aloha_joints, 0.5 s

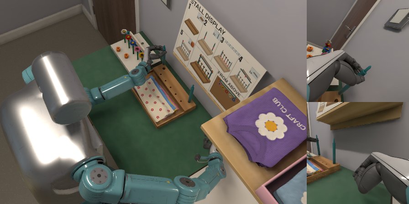R joints 76 35 -121 51 44 39 85, 611 -190 77, 8 74 -67, 90 24 37, 0, tips 21 44 80, 18 47 124, 6 44 75. L joints 26 -1 -8 83 -65 -45 152, 665 286 187, 99 -8 -14, -7 -100 4, 11, tips 14 -31 125, 21 -56 125, 4 -59 126. Torso joints 313. Base. Camera 64 -550 1399, 28 42 -86, 85 -53 2
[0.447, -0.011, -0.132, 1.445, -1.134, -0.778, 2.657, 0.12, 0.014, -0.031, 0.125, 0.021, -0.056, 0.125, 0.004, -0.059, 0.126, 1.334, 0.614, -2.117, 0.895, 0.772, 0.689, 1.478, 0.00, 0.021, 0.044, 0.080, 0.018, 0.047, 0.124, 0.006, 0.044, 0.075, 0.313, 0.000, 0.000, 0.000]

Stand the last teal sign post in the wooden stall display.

[0.467, -0.007, -0.157, 1.491, -0.961, -0.879, 2.534, 0.00, 0.015, -0.041, 0.123, 0.021, -0.047, 0.122, 0.004, -0.056, 0.125, 1.331, 0.612, -2.117, 0.891, 0.772, 0.691, 1.478, 0.00, 0.021, 0.044, 0.080, 0.018, 0.047, 0.125, 0.006, 0.044, 0.075, 0.314, 0.000, 0.000, 0.000]
